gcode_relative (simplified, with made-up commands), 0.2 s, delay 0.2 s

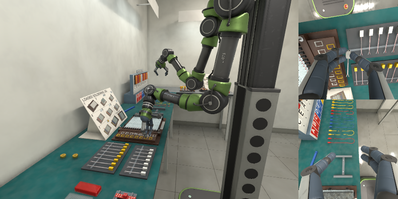R 446 -562 370, -1 -63 -78, -100 -7 7, 62, tips 0 -40 146, 12 39 146, -12 39 147. L 437 121 85, -1 0 -100, 23 97 0, 7, tips 0 12 145, 12 -12 147, -12 -11 147. Base. Camera 258 905 481, 20 -95 -24, -98 -20 0

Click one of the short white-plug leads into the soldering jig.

T1 G91 G1 X0.0 Y0.0 Z0.0 A0.0 B0.0 C0.0 S62.2
T2 G91 G1 X38.4 Y-20.5 Z0.1 A0.2 B0.2 C-16.7 S0.0
